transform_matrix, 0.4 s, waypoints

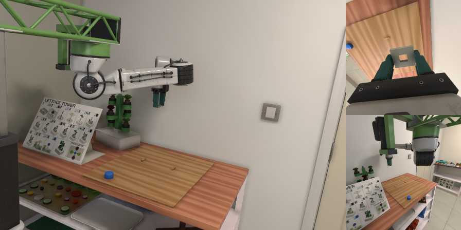R 836 -36 302, 0 -1 -100, 100 -8 0, 51. Base. Camera -458 -707 570, 89 40 -21, 43 -90 10
matrix: 0.083 0.997 -0.003 0.836 0.996 -0.083 -0.006 -0.036 -0.006 -0.003 -1.000 0.302; gripper: 0.051
base: 0.000 0.000 0.000

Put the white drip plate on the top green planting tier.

matrix: 0.155 0.988 -0.004 0.857 0.988 -0.155 -0.003 0.095 -0.003 -0.004 -1.000 0.369; gripper: 0.047
